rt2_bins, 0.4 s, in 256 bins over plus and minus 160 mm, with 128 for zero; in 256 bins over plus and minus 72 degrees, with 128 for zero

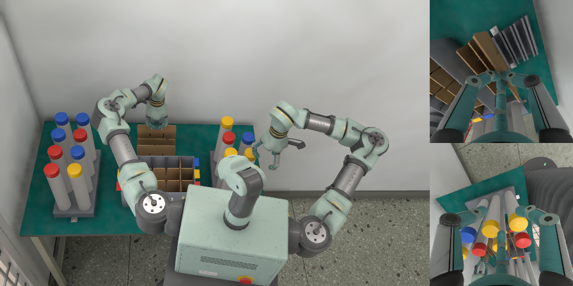R 402 -120 1081, 0 0 -100, -79 61 0, 58, tips 0 -37 147, 32 18 147, -32 19 147. L 592 318 914, 0 0 -100, 98 19 0, 0, tips 0 9 146, 5 -4 146, -5 -4 146. Base. Camera -455 117 2264, 60 -3 -80, 11 -99 12

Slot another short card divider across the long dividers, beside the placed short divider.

0 128 128 128 128 128 128 151 128 128 128 128 128 128 128 128 128 108 121 179 128 128 108 220 128 128 128 128 128 128 128 128 128 128 128 128
